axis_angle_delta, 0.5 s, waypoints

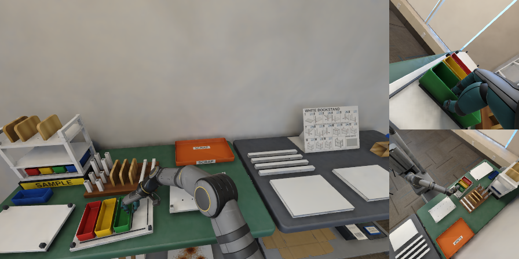R 461 373 787, -4 20 -98, -13 97 20, 5, tips 12 28 104, 17 45 106, 3 46 105. Base. Camera 29 149 1440, 85 -10 -52, -12 -99 0

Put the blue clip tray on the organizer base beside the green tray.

position: 0.1 0.0 1.0; gripper: 1.8; thumb: 0.0 -0.5 0.0; index: 0.1 1.0 -0.1; middle: 0.0 0.8 0.0
base: 0.0 0.0 0.0
